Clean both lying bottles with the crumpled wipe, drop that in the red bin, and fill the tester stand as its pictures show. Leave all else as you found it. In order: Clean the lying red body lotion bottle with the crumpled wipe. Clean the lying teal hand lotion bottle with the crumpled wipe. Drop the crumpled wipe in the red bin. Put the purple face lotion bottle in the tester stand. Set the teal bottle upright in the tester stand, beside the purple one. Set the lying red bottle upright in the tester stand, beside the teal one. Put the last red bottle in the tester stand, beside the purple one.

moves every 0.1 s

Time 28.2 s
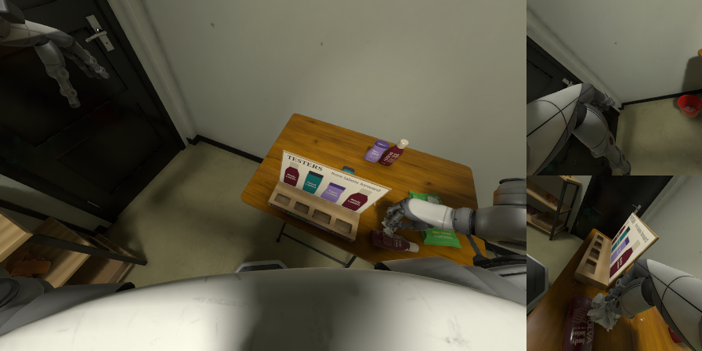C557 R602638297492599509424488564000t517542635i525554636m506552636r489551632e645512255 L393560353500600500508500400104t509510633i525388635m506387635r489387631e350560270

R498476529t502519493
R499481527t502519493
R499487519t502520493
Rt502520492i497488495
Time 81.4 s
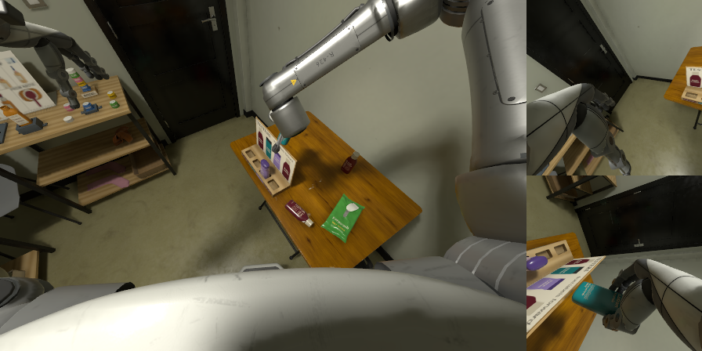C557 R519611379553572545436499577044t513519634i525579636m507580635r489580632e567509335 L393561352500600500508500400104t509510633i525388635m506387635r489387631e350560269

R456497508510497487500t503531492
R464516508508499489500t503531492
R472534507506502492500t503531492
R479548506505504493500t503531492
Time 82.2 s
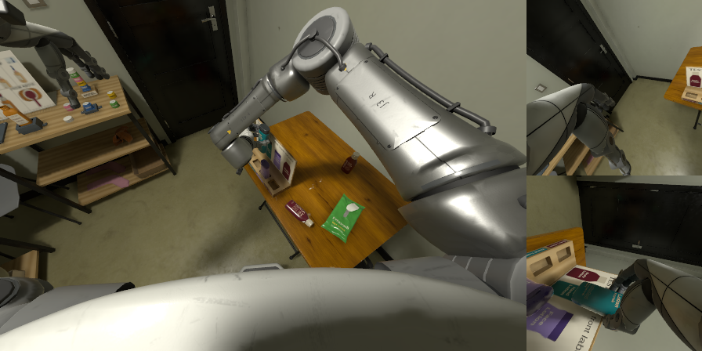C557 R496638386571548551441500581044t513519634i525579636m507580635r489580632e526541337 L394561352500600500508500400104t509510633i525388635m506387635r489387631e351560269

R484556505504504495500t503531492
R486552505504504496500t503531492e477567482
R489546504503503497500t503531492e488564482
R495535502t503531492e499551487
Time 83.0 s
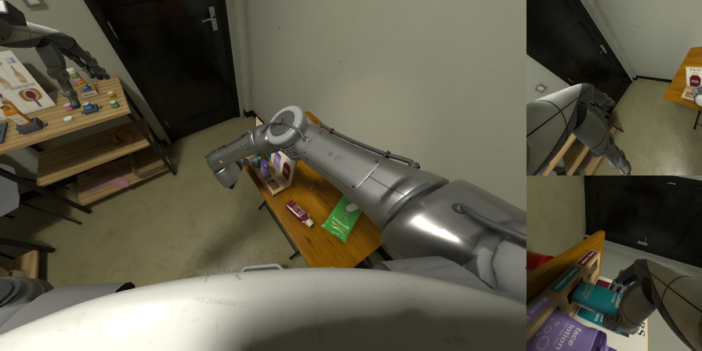C557 R489665388578540549447500585044t513519634i525579636m507580635r489580632e518576328 L394561352500600500508500400104t509510633i525388635m506387635r489387631e351560269

Rt503531492
Rt503531492
Rt503531492
R502498499t503531492
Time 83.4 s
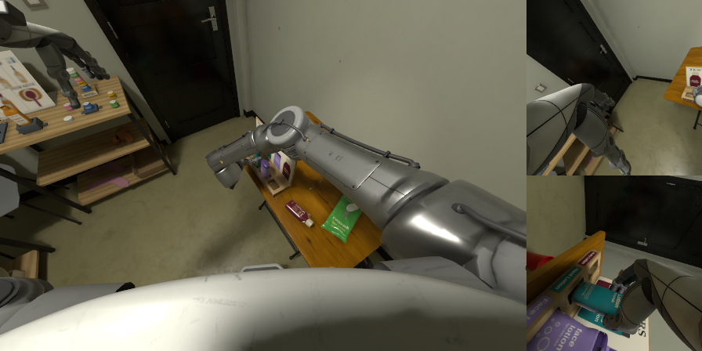C557 R489665388578540549447500585044t513519634i525579636m507580635r489580632e518576328 L394561352500600500508500400104t509510633i525388635m506387635r489387631e351560269

R503498499t503531492
Rt503531492
Rt503531492
Rt503531492
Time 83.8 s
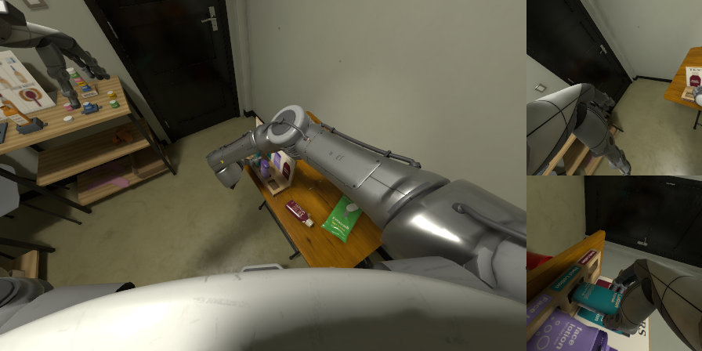C557 R489665388578540549447500585044t513519634i525579636m507580635r489580632e518576329 L394561352500600500508500400104t509510633i525388635m506387635r489387631e351560269

Rt503531492
R501500499t503531492
R501502499t503531492
R501504499t503531492e501510497
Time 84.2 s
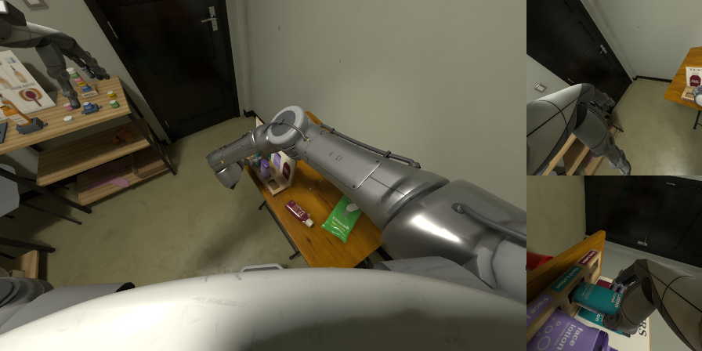C557 R489666388578540549447500585044t513519634i525579636m507580635r489580632e518577328 L394561352500600500508500400104t509510633i525388635m506387635r489387631e351560269

R501505500t503531492e502512497
R501505500t503531492e502512497
R501505500t503531492e501510496
R501505499500499500500t503531492e501510496
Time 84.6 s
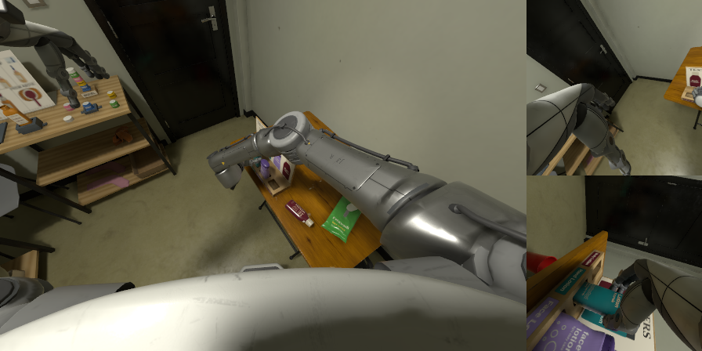C557 R489668389578540549447500585044t513519634i525579636m507580635r489580632e519580327 L394561352500600500508500400104t509510633i525388635m506387635r489387631e351560269

R501504499t503531492e502510497
R501504499t503531492
R501505499t503531492
R501505499t503531492
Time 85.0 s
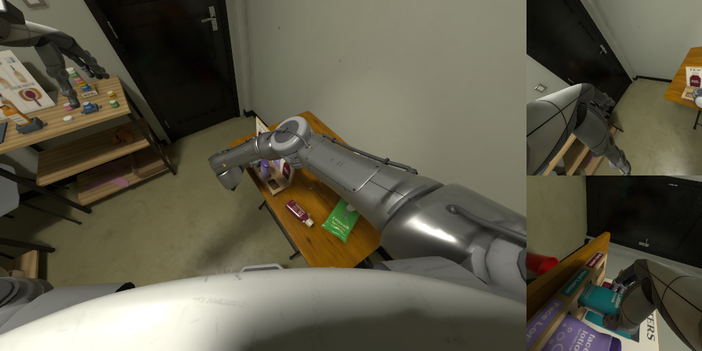C557 R489670389577540549446500584044t513519634i525579636m507580635r489580632e520583327 L394561352500600500508500400104t509510633i525388635m506387635r489387631e351560269

R501505498t503531492e500511495
R501505498t503531492e501511495
R502498499t503531492e497500500
R501498499t503531492
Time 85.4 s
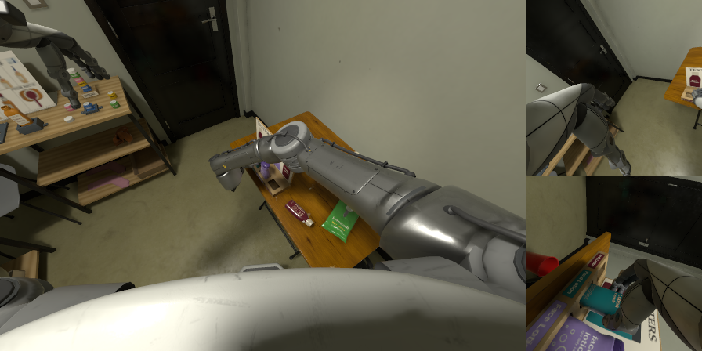C557 R489671389577540549446500584044t513519634i525579636m507580635r489580632e520584327 L394561353500600500508500400104t509510633i525388635m506387635r489387631e351561270

Rt503531492
Rt503531492
Rt503532492
Rt503532492
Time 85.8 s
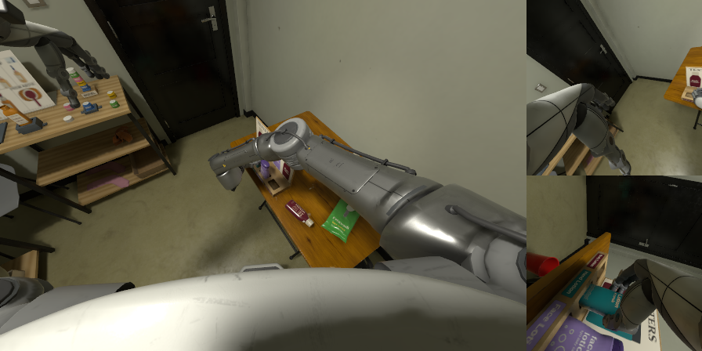C557 R489671389577540549446500584044t513519634i525579636m507580635r489580632e520583326 L394561352500600500508500400104t509510633i525388635m506387635r489387631e351560269

Rt502519497i499489498m500493499r500497499 Lt500497501i500503501m500503500r500503500
Rt500503500i500498500m500499500r500499500 Lt501494501i500506501m500506500r500506500
Rt500499500i500501500m500501500r500501500e502505499 Lt501491500i500509500m500509500r500509500
Lt502490500i500510500m500510500r500510500
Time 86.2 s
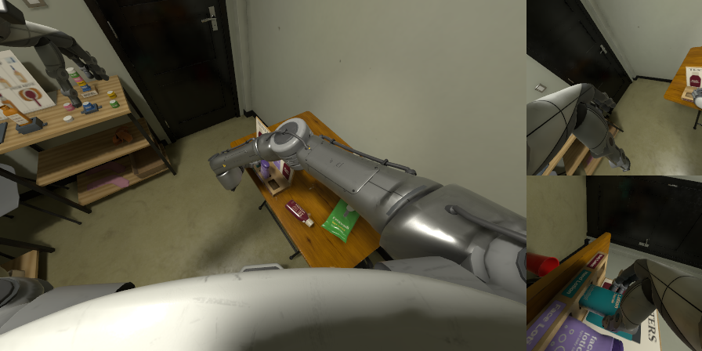C557 R489671389577540549446500584047t513517634i525580636m507580636r489580632e520584326 L394561352500600500508500400093t510503634i525395636m506393635r489393631e351560269

Ri500501500m500501500r500502500 Lt502491499i500509499m500511500r500511500
Rt500500499i500501500m500501500r500502500 Lt500499500i500501500m500501500r500505500
Rt500497500i500504500m500504500r500504500 Lt501485500i500508500m500505500r500505500
Rt499495500i500508500m500506500r500506500 Lt500497500i500502500m500502500r500502500
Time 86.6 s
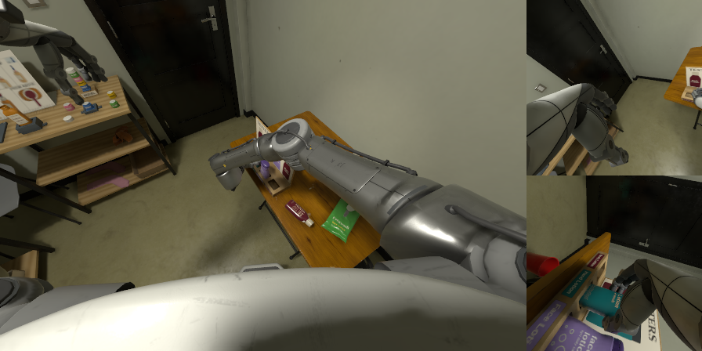C557 R489671389577540549446500584051t513516634i525582636m507582636r489583632e521584327 L394560352500600500508500400077t511495634i525402636m506401635r489402631e351560269

Rt499497500i500506499 Lt500497500i500504500m500505500r500503500
Rt500499500i500503500
Rt500502500 Lm500502500
Ri500499500
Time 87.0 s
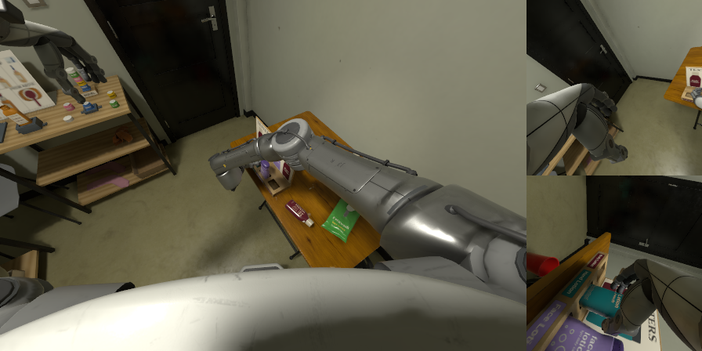C557 R489671389577540549446500584059t512513634i525588636m507587636r489588632e521584326 L394561352500600500508500400070t512492634i525406636m506406635r489405631e351560269

R499497497e503505498
R494495494e502507497
R489492492e498504497
R485487491e492499498
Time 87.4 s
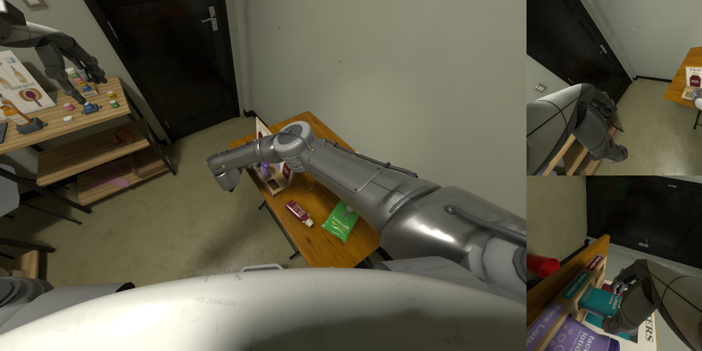C557 R486670387577540549446500584057t513514634i525587635m507587636r489588632e521585326 L394561352500600500508500400070t512492634i525406636m506406635r489405631e351560269

R485480494e494494500 L504501500500501500500
R490472502e499487505 L512508504500504500500
R499466513e502477510 L522517508500507500500
R508462523e501464514 L532526512500510500500
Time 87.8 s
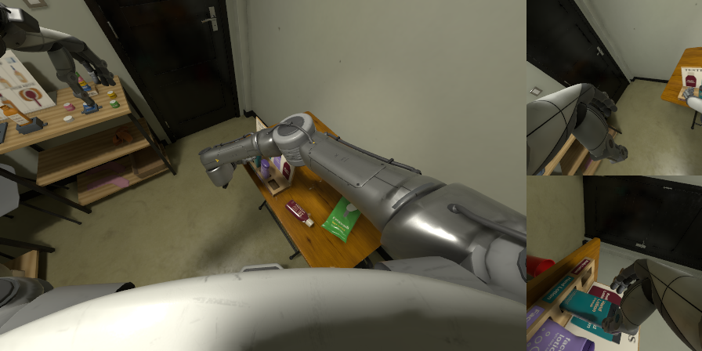C557 R482660388577540549446500584057t513514634i525587635m507587636r489588632e522579329 L398565354500600500503500400070t512492634i525406636m506406635r489405631e352563272

R512458529e497454514 L538532512501512500500
R513455530e501456513 L542535507501512500500
R512455529 L543534500500510500500
R513455529 L544534493500509499500
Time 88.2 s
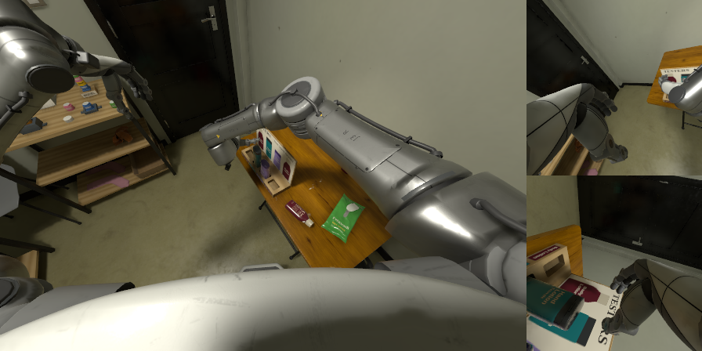C557 R486642400577540549446500584057t513514634i525587635m507587636r489588632e523561334 L413578358500600500487500401070t512492634i525406636m506406635r489405631e357573277

R514456529 L545534489500508499500
R513455530 L545534487500507500500
R512456530 L545534487500507500500
R513456530 L545534487500508499500
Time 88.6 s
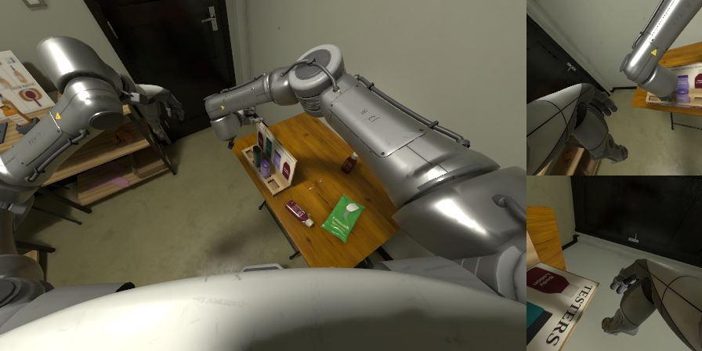C557 R491625413577540549446500584057t513514634i525587635m507587636r489588632e529549338 L431593354500600500477500403070t512492634i525406636m506406635r489405631e363583281

R513456529 L544534487500508499500
R513456529 L544534487500508499500
R512461526 L545534487500507500500
R510469521e500484498 L545534487500507500500
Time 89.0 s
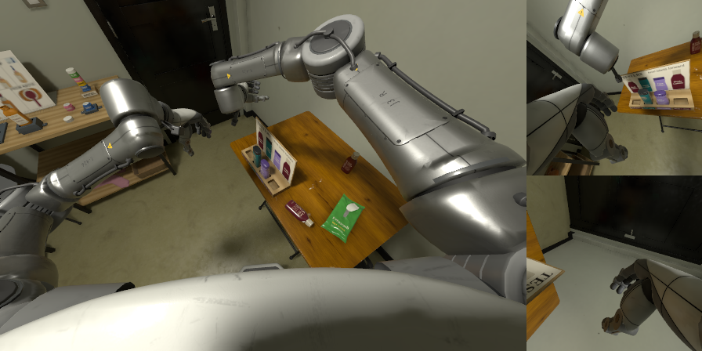C557 R496608425578540549446500584057t513514634i525587635m507587636r489588632e533539339 L449607349501600500466500406069t512492634i525406636m506406635r489405631e371595284

R507478514e495487497 L545534488500508499500
R504488506e494494498 L544535488500508499500
R502495500 L543534487500508499500
L544534487500507500500
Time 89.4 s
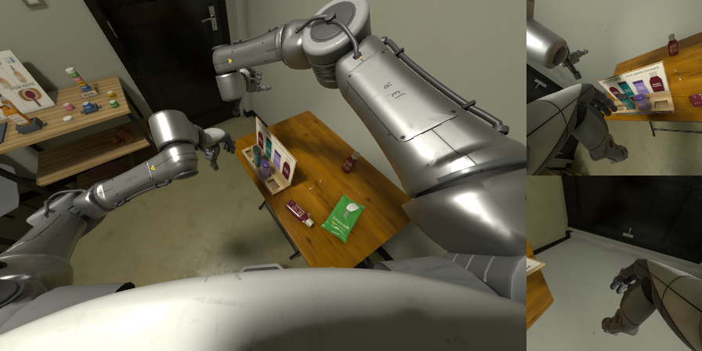C557 R497602429577540549446500584057t513514634i525587635m507587636r489588632e532534338 L467621344501600499456500410069t512492634i525406636m506406635r489405631e382606286

L545534487500507500500
L545534487500508499500
L544534488500508499500
L544534488500507499500
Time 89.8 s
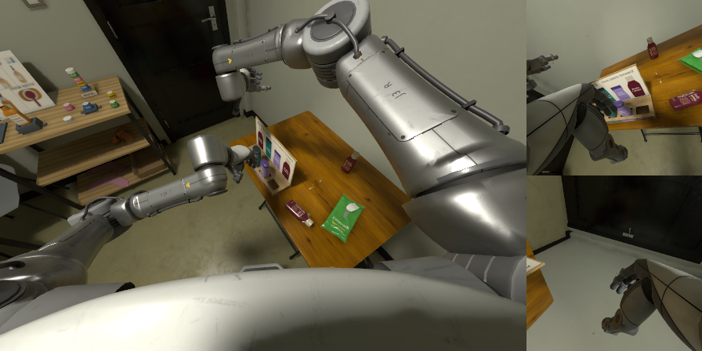C557 R497602429577540549446500584057t513514634i525587635m507587636r489588632e531534338 L485636340501600499447500415069t512492634i525406636m506406635r489405631e394616287

L544534487500507500500
L544535487500508500500
L544534488500508499500
L544534488500507499500
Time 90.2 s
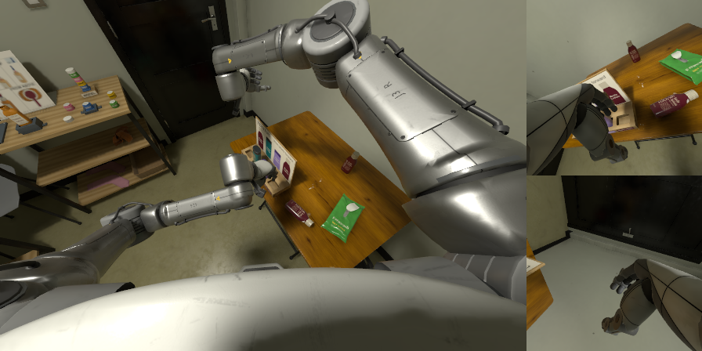C557 R497602429577540549446500584057t513514634i525587635m507587636r489588632e531534338 L502650335501600498438499422069t512492634i525406636m506406635r489405631e407624286

L543533487500507499500
L542531486501507499500
L541528485501506499500
L540525484500505499500e530508497
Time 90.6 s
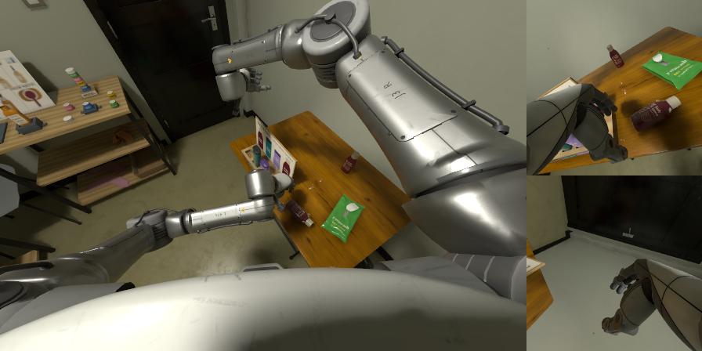C557 R497602429577540549446500584057t513514634i525587635m507587636r489588632e531534338 L520663330501600498430500428069t512492634i525406636m506406635r489405631e420629284

L539522483500504499500e529506498
L537520483500503499500
L534518484500503500500
L528514486500503500500
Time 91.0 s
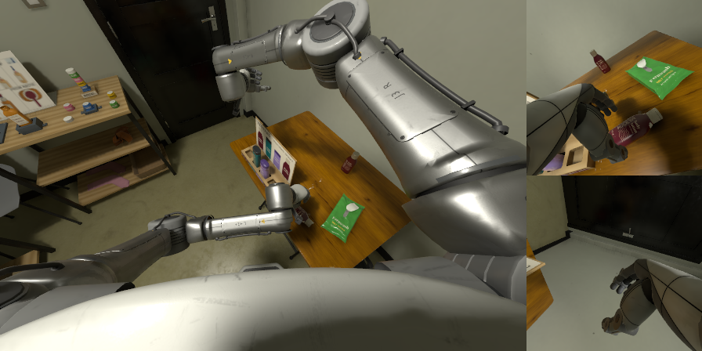C557 R497602429577540549446500584057t513514634i525587635m507587636r489588632e531535338 L535672323501600498427500432069t512492634i525406636m506406635r489405631e432632283

L519509490
L509504495500501499500
hold
hold
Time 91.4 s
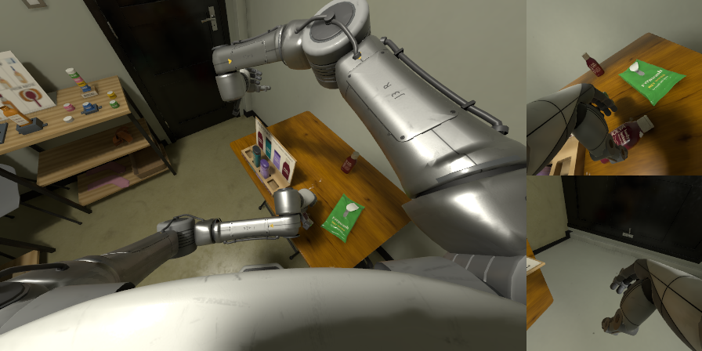C557 R497602429577540549446500584057t513514634i525587635m507587636r489588632e531535338 L540675321502600498425500433069t512492634i525406636m506406635r489405631e436633282

hold
hold
hold
R500499498 L500499498
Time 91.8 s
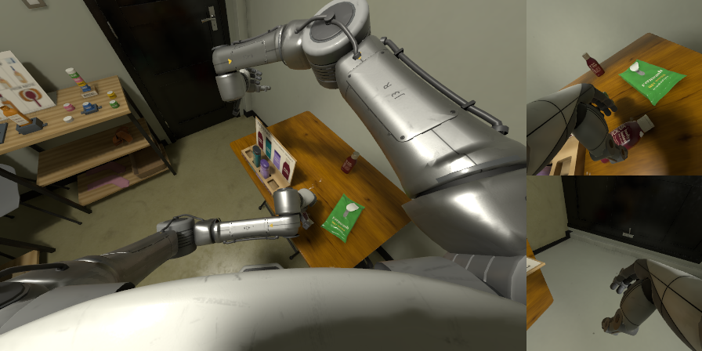C557 R497602429577540549446500584057t513514634i525587635m507587636r489588632e531535338 L540675321502600498425500433069t512492634i525406636m506406635r489405631e436633282

R499499498
hold
L500499499
hold
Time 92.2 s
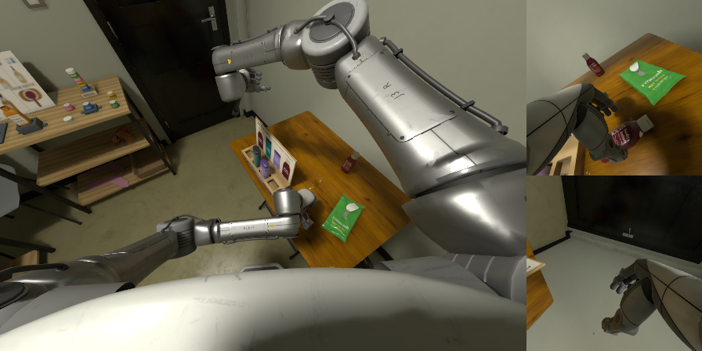C557 R496602429577540549446500584057t513514634i525587635m507587636r489588632e531535338 L540675321502600498425500433069t512492634i525406636m506406635r489405631e436633281

hold
L500504499
L500511499
L499520499
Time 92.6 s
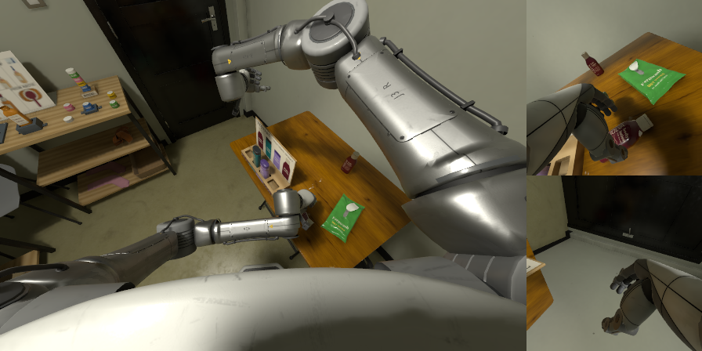C557 R496602429577540549446500584057t513514634i525587635m507587636r489588632e531535338 L540677321502600498425500433069t512492634i525406636m506406635r489405631e436634281

L499525499
L499524499
L500519499
L500511499
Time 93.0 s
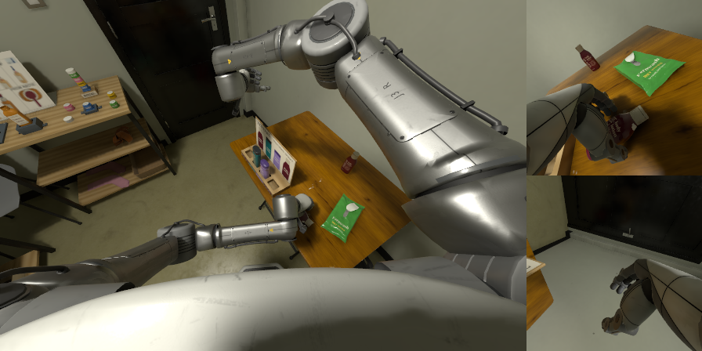C557 R496602429577540549446500584057t513514634i525587635m507587636r489588632e531535338 L540686321502600498425500433069t512492634i525406636m506406635r489405631e436635278

hold
L500500499
hold
Lm500501500r500501500
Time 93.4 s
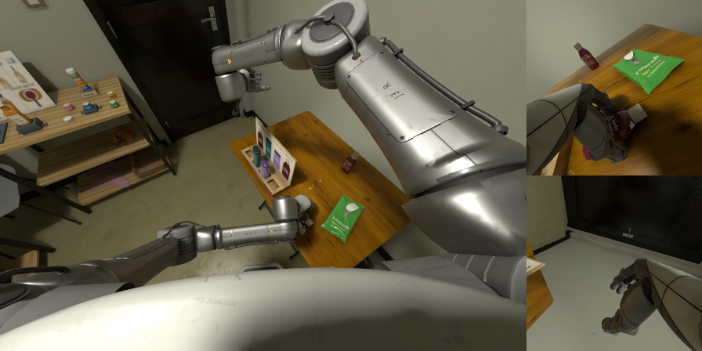C557 R496602429577540549446500584057t513514634i525587635m507587636r489588632e531535338 L540688321502600498425500433069t512492634i525406636m506406635r489405631e436635277

Lt501497500i500503500m500505500r500505500
Lt501493500i500507500m500508500r500508500
Lt502490500i500510500m500510500r500510500
Lt502489500i500511500m500510500r500510500
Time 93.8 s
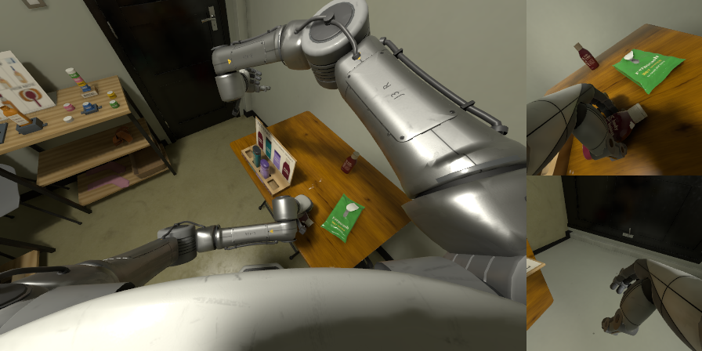C557 R496602429577540549446500584057t513514634i525587635m507587636r489588632e531535338 L540687321502600498425500433056t513485634i525413636m506414635r489413631e436635277

Lt502490500i500511500m500511500r500511500
Lt500502500i500511500m500499500r500510500
Lt500492499i500503499m500501499r500501500
Lt502479496i499506498m500503498r500502499
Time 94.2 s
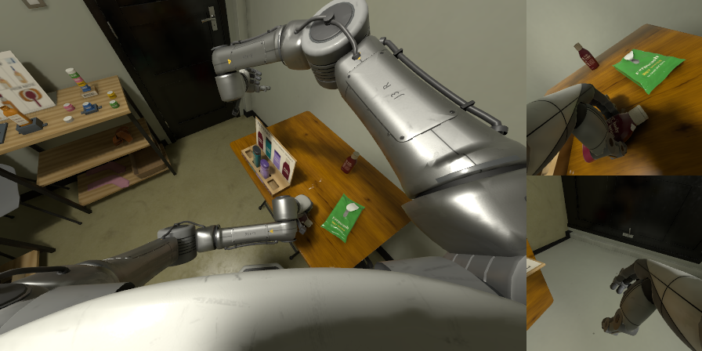C557 R496602429577540549446500584057t513514634i525587635m507587636r489588632e531535338 L540687321502600498425500433050t513486634i525422636m506418636r489421632e436635277

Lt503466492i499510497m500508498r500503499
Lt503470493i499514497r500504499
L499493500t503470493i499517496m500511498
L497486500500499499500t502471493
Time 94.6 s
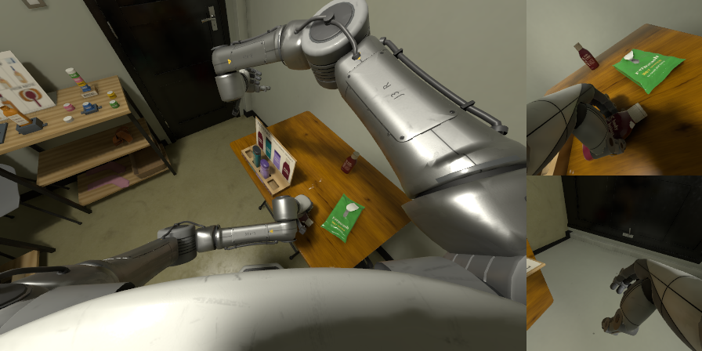C557 R496602429577540549446500584057t513514634i525587635m507587636r489588632e531535338 L540687321502600498425500433045t513481634i525420635m506419635r489419632e436635277

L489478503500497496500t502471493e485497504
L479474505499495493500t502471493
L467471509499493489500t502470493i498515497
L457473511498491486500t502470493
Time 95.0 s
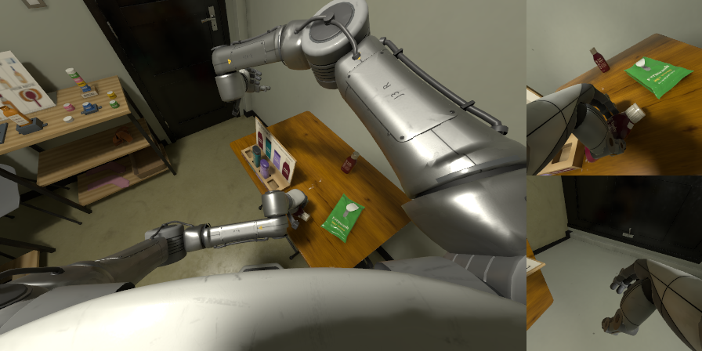C557 R496602429577540549446500584057t513514634i525587635m507587636r489588632e531535338 L532677323512599497430506429045t513481634i525421635m506419636r489420631e426635276

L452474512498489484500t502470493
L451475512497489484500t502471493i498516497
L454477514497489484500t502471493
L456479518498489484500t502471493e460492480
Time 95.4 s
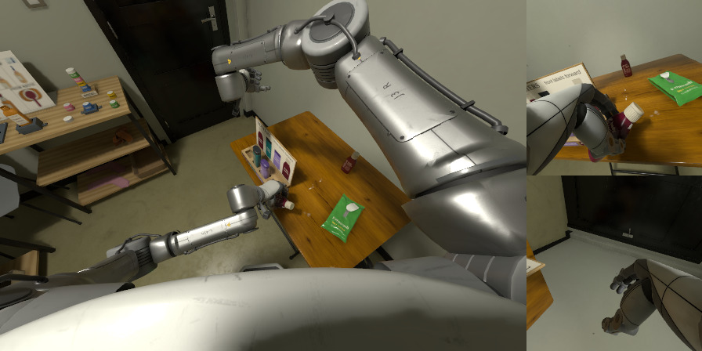C557 R496602429577540549446500584057t513514634i525587635m507587636r489588632e531535338 L514667329534594497445518419045t513481634i525420635m506419636r489421631e407635265

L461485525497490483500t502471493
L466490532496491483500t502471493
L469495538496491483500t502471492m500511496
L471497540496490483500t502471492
